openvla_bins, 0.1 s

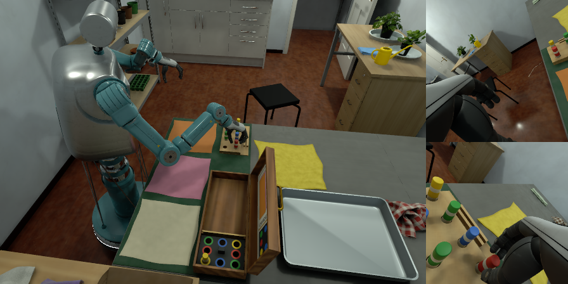R 114 -7 1316, 0 75 66, 99 -9 10, 29, tips 15 25 125, 21 68 125, 4 68 126. L -220 -350 1466, 8 72 69, -91 33 -25, 70, tips 15 -4 125, 21 -89 126, 4 -89 125. Base. Camera 927, 0 -75 -66

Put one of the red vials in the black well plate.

128 128 128 128 128 128 44 128 131 128 128 126 128 128 126 128 128 128 128 128 128 128 186 128 128 128 128 128 128 128 128 128 128 128 128
